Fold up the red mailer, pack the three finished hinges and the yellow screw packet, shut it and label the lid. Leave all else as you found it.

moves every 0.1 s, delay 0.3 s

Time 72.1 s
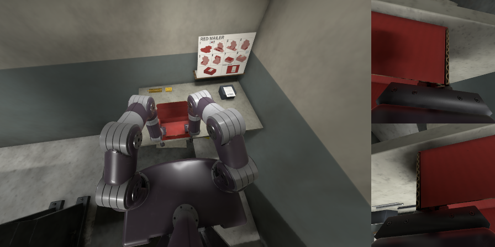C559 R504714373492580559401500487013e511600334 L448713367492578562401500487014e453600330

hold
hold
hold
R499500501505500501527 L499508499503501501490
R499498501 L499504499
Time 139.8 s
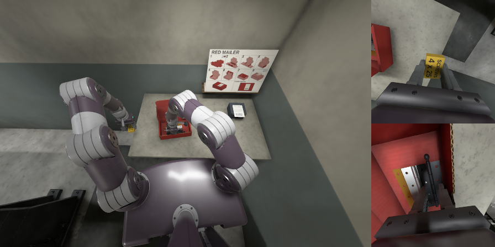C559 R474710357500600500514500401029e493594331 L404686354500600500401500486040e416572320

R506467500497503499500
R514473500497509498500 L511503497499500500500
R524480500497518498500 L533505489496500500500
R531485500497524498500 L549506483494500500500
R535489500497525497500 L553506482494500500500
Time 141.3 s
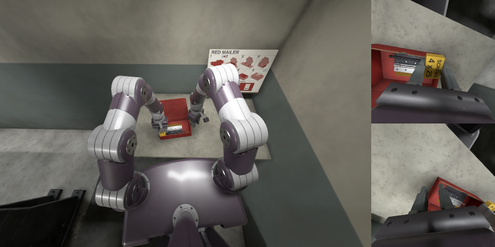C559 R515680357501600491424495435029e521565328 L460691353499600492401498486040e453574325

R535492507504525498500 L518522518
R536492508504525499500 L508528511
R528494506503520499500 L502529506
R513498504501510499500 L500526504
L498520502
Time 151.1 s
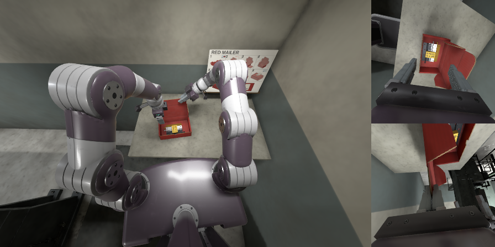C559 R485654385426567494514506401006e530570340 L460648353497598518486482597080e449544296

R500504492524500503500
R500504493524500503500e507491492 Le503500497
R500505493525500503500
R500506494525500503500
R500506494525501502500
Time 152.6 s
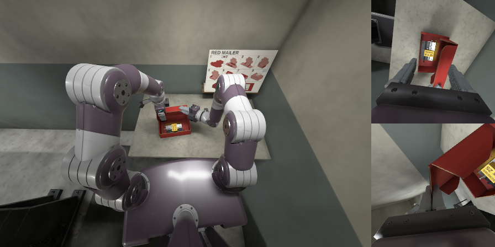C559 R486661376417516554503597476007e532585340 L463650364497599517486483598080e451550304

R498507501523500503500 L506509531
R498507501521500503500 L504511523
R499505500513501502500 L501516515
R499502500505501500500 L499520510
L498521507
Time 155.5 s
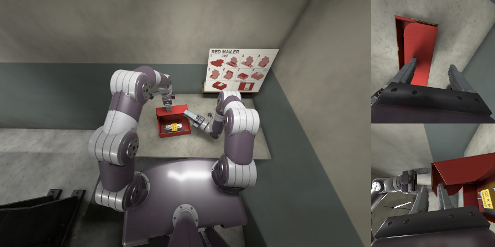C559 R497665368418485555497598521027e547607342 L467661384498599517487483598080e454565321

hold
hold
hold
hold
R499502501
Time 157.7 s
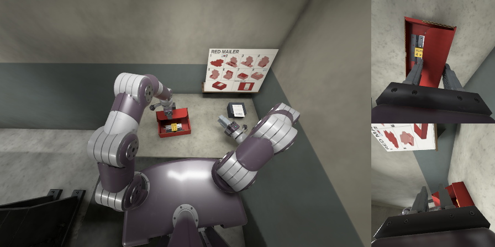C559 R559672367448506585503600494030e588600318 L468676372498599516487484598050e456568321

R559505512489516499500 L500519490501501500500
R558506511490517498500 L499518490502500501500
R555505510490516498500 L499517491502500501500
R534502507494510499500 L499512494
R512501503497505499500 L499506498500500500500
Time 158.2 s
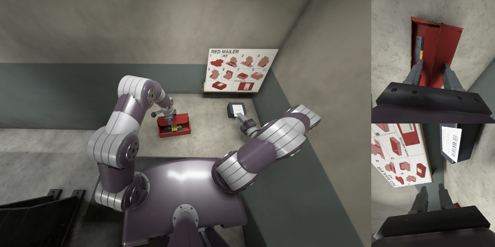C559 R588674372472523593501597476030e593593312 L469683367498598518487481597050e457571321

hold
hold
R498501501500500500500 L498502501
hold
L498503500499501500500
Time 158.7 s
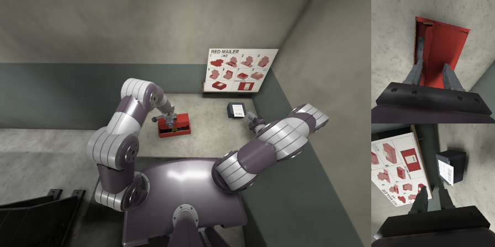C559 R600675374484530594499595469030e593591311 L469687365497598521487479597050e458572320

L498505498499502500500
L497506497499502500500
L497507497499502500500
L498508497
L498508497
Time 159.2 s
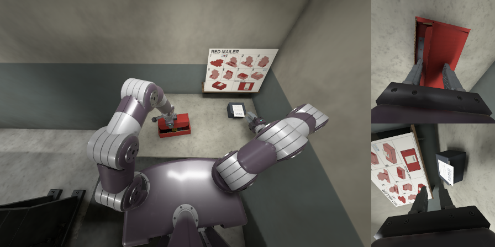C559 R600675374484530594498595469030e593591311 L469687364498598521488479597050e458572320

L498507497
L498508498
L498508498
L498508498
L498508498
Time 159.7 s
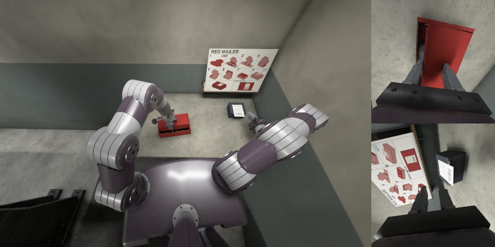C559 R600675374484530594498595469030e593591311 L469690363498598521489479597050e458574320

L497508499
L497508499
L498506499
L498504500
hold
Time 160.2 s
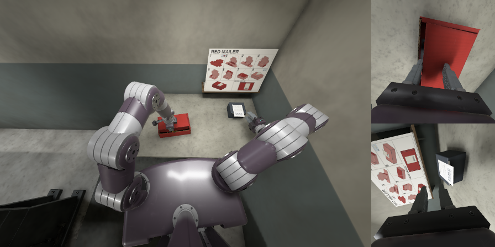C559 R600675374484530594498595469030e593591311 L469693362498598521490478597050e458576321

hold
L498506497496500500526
L498509495493500500500
L498509496492500500500
L499506499492500499500
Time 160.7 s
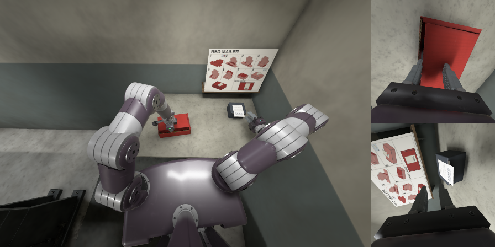C559 R600675374484530594498595469030e593591311 L469693361498598521490479597051e459576322

L499507499492500499500
L499507500492500499500
L499507500493500499500
L499507500495500499500
L499507501496500500500
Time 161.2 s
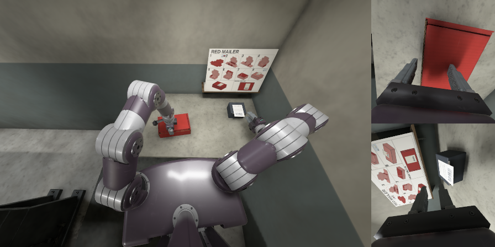C559 R600675374484530594498595469030e593591311 L469697359499600506489494599076e459579326

L499507501497500500500
L499507501
L499508501
R499501502
L499508501
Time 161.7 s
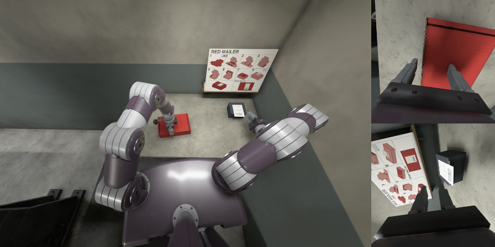C559 R600675374484530594498595469030e593592311 L469698359500600501489499599076e458582328

hold
hold
R498516505506498500500 L499489500
R497531507512495500500 L497470501
R497537506514494500500 L492461509
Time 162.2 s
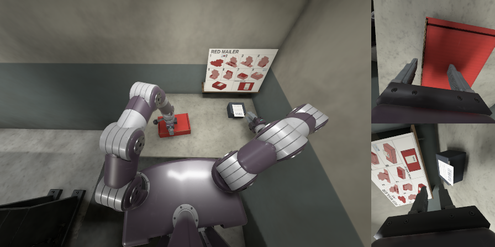C559 R600675374484530594498595469030e593592311 L469699360500600502489498599076e458582328

R496535504514495500500 L485464516500500500500
R494531507512496500500 L476470526501500500500
R493524512509497500500 L468475533501500500500
R492515517 L464476538502500500500
R493507519501500500500 L467479535502500500500
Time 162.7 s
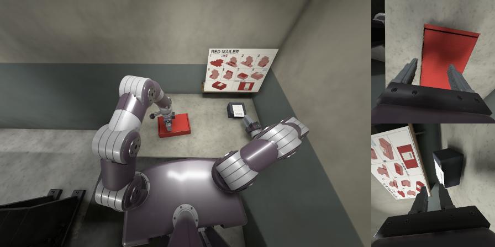C559 R599690377475509596500600490030e596622312 L465682364500600502490498599076e452570324

R494503517 L479488521502500501500
R495502514 L492497508501500501500
L499500502
R499501503500501500500
hold
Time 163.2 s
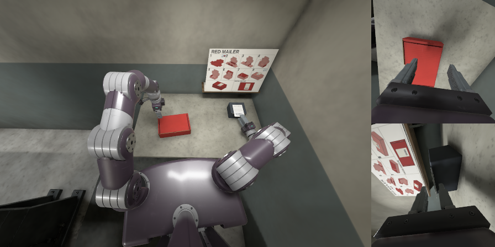C559 R597696385473503596500600496030e593630316 L451672378500600505490495599076e445569325

hold
hold
hold
hold
R499500500
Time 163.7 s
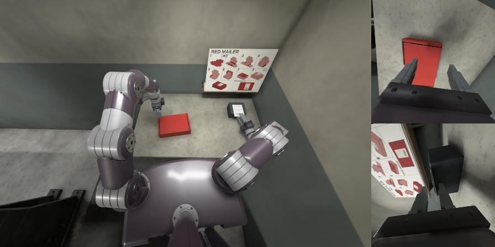C559 R597696386473503596500600497030e592630317 L451671378499600505490495599076e445569325

hold
R498501500
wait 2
R499500501500500500470 L499502501500500500460
L499502501500500500460
L499502501500500500462
hold
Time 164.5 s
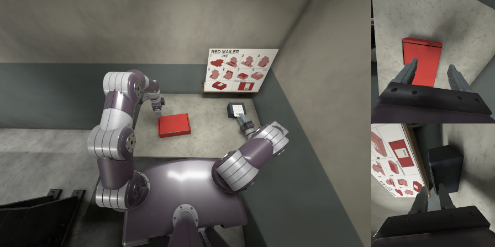C559 R597696386473503596500600497025e592630317 L451671378499600505490495599076e445569325

hold
hold
hold
hold
hold
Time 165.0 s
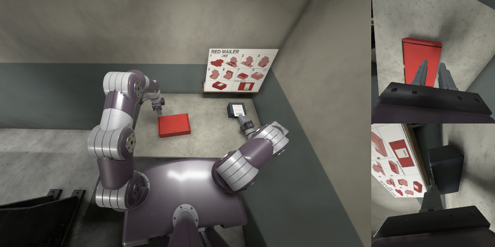C559 R597696386473503596499600497000e593630317 L451672378499600505490495599030e445569325

hold
R498497500
R498489498
R498483494498500500500
R499479491495500500500
R496478488493500500500
R491478486491499500500
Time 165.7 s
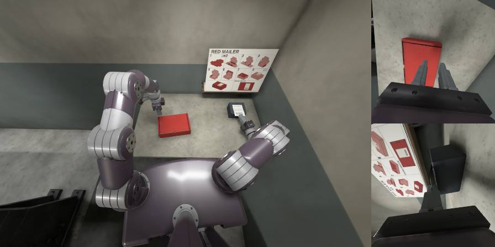C559 R596692385474504596500600496000e593624316 L451672378499600505490495599030e445569325

R481482488492499500500
R469489491496498500500
R459495493499497500500
R453499494
R450500494500497500500
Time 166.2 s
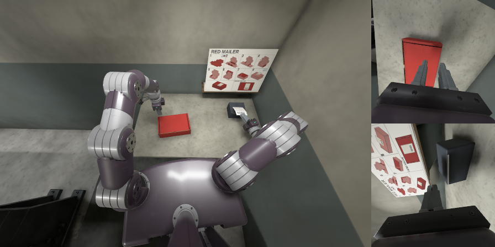C559 R591681378474516595500599483000e592605316 L451672378499600505490495599030e445569325

R449500494
R449500494500498501500
R449501494500497501500
R449501494
R450501494500498500500
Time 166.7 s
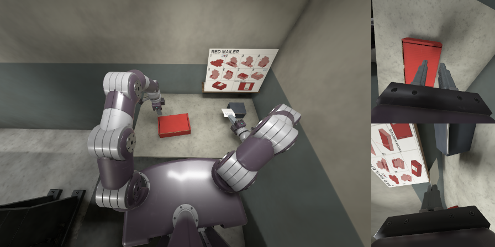C559 R566680374470517594500598482000e582603322 L451672378499600505490495599030e445569325

R450500493500498500500e472505517 Le506497497
R449500493500498500500
R449501494500498500500
R449501495500497501500
R449500494
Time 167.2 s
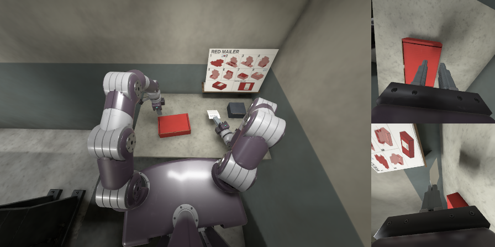C559 R539680370467518593501598481000e562605333 L451672378499600505490495599030e446569325

R449501493500498500500
R449501493500498500500e438500494
R449500494500498500500e439496483
R449500493500498500500e441495478 L505503504
R449501493500498500500e445495475 L516506508e508500499
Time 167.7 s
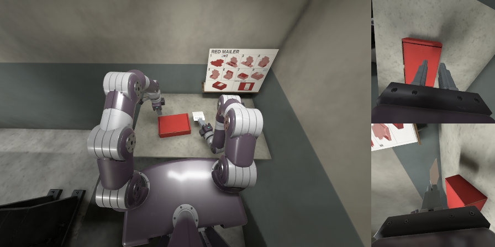C559 R513680366463518591501598481000e527606336 L452672378499600505490495599030e446569325

R450501493 L525509512e519508506
R450501494499498500500 L528511513e521512507
R461502495 L521509510e517509504
R481501497 L509505505e508503501
Le505498498
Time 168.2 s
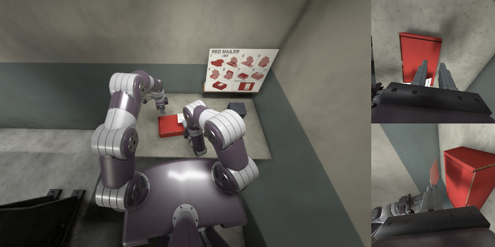C559 R486679362460517590502598482000e495604322 L460674382499600505490495599030e452574328

hold
hold
hold
R498502501
hold
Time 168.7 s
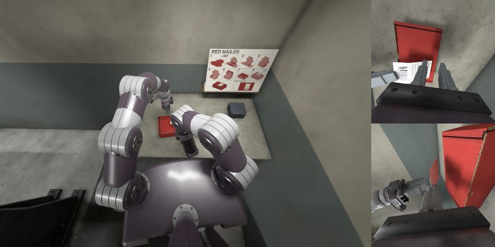C559 R479679361459518590502598481000e491603319 L464675383499600505490495599030e453576329

R498502502
hold
R499502501
hold
R499503500501500500500 L500503502
R499510500504499500500 L507511503
R499518500506498500500 L515520504500499500500
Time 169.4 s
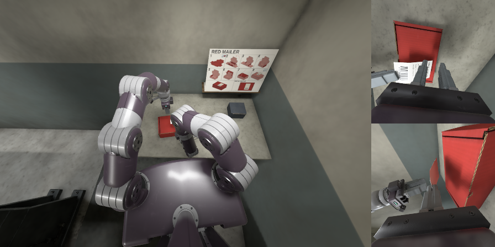C559 R479679361459518589502598481000e492603319 L464675383499600505490495599030e453576329

R499519500505498501500 L518525506500498500500
R500517499504499501500 L518525506
R500515499 L515524504500499499500
R499514500 L511523503
R498513501 L505523502
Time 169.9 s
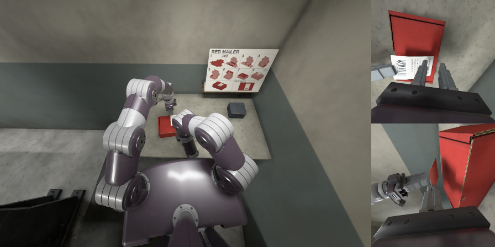C559 R479686361457511590501599489000e492615319 L471683385499600505488495599030e458584332

R498512501 L501522501
R499512500 L499517501
R499512500 L499512501
R499508500 L499508501
R499504501 L499507501
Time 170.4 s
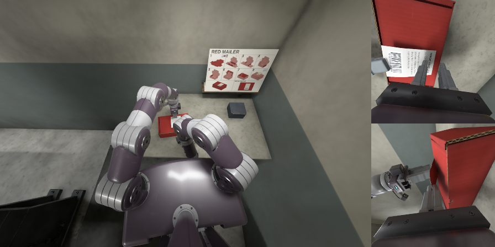C559 R479693360457510590501599490000e492622319 L475695386500600505487495599030e460593334

L499507501
L499507501
L499507501
hold
hold
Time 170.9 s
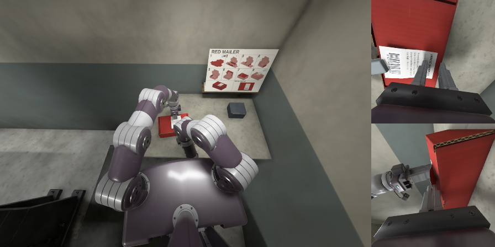C559 R479694361457510590501599490000e493623320 L475697386500600505487495599030e460595335

R499500501500500500512
R499499501
hold
hold
hold
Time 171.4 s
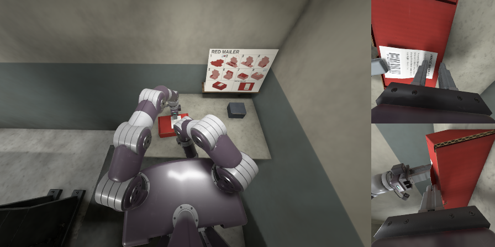C559 R479694361457510590501599490012e493623320 L475698386500600505487495599030e460596335

R499502500
R504502494
R509502487
R515501486499498500500
R518498490500496500500e529500507 L499505501e505499497
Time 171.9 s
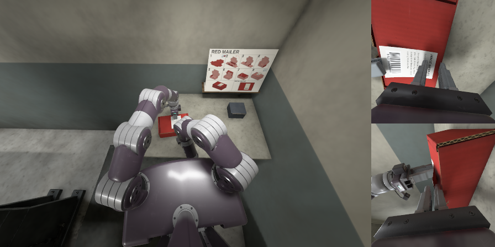C559 R480694360457509590501599490012e493623319 L475698386500600505487495599030e460596335

R525497495500494500500 L499500501
R530495499500492500500e573494522 L499495498e504494497
R532493500500490500500 L501495483
R533492498501490500500 L503499469
R533491498501490500500e593489503 L502505477
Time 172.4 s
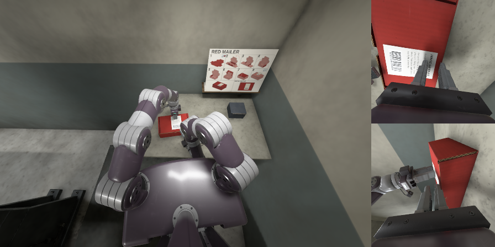C559 R491692354451511587502599489012e511622324 L475697386500600505487495599030e460595334

R530493499501490500500 L500510492
R517497501501493499500 L498510500
R504500502 L498507502
L498506502
L498505501
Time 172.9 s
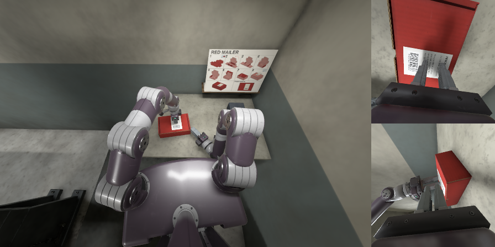C559 R508689354438509578503599490012e547618327 L476699377499600505487495599030e461591331

L498500501
L498495499
L501495485
L503500471
L502505478
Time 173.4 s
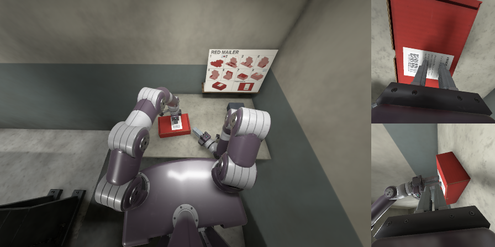C559 R508688353436510577504599491012e548618327 L476698376500600504487496599030e461589330

L500509493
R498502502 L499510501
L499507502
hold
L499505502
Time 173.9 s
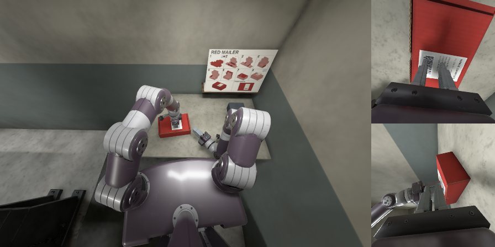C559 R508688354437510577504599491012e548618327 L477699368500600505487495599030e462586328

L499500502
L498495502
L498494502
L499498501
hold
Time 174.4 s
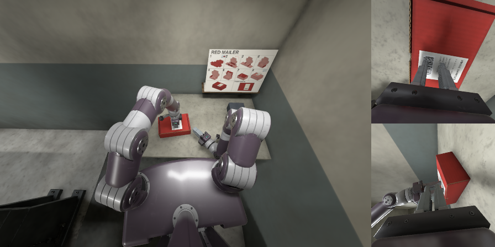C559 R509688353437510577504599491012e548618327 L477698368500600504487495599030e462585328

hold
R514494509499500500540 L497482501500500500530
R530487516499500500540 L493465500
R538484517500500500530 L481465496
R535485516 L468474493
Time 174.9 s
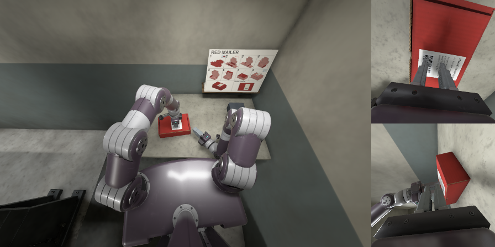C559 R509688353436510577504599490015e551616326 L477696368500600505487495599030e462582326

R520491512 L458481492
R505498506 L452485492
L451486491
L455487491
L472492495
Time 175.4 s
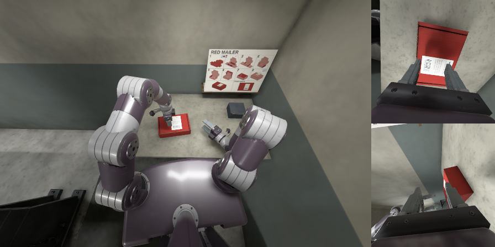C559 R525681361436510577504599490060e564608323 L460679364500600506487494599060e450568321

L489498499
hold
L499502501
hold
hold
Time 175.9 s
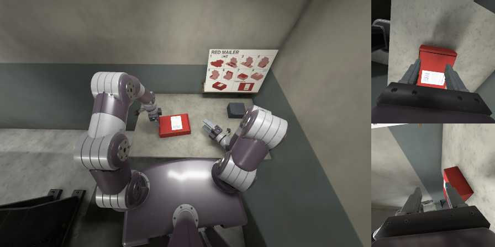C559 R525681361437510577504599490060e564608323 L448675362500600505487495599060e443564318

hold
R498500502
hold
R498501501
hold
hold
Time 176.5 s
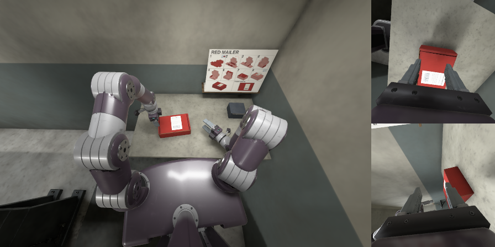C559 R525681361437510577504599490060e564608323 L448675362499600505487495599060e444564318

hold
hold
hold
hold
hold
